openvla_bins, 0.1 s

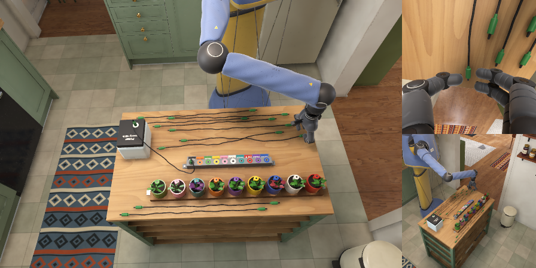R 501 -7 1308, 14 42 90, -19 -88 44, 23, tips 0 -24 158, 15 22 160, -15 22 160. Base. Camera 2071, -4 -50 -87

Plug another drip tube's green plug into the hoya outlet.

128 129 130 123 124 129 40 128 128 128 128 128 128 128 128 128 128 128 128
